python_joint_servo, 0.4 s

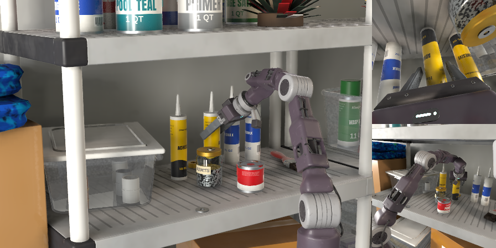R joints 12 35 20 64 23 42 -46, 723 63 137, 62 45 -64, -58 81 0, 71. Camera -1155 698 563, 94 -27 -20, -28 -96 -1
arm.servo_j([0.201, 0.602, 0.344, 1.118, 0.397, 0.740, -0.810])
arm.gripper.move(0.071)

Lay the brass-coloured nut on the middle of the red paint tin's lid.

arm.servo_j([0.205, 0.607, 0.349, 1.108, 0.397, 0.750, -0.816])
arm.gripper.move(0.064)
